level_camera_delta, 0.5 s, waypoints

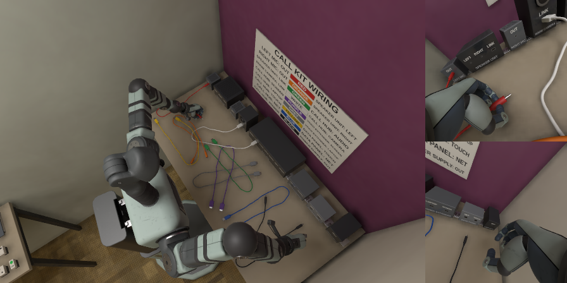R 216 1204 121, -1 98 22, 100 -1 7, 11, tips 14 23 90, 15 56 91, 6 37 62, -8 34 55. L -202 1415 814, 22 95 -21, -67 -1 -74, 3, tips 15 -27 89, 16 -47 91, 5 -37 61, -9 -34 55. Base. Camera 1411, -8 91 42, 100 9 0

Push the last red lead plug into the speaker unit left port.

R500500500500500500499t500500500i500500500m500500500r500500500 L496481503500500500510t499507500i498490501m500500501r500500501 B500500500
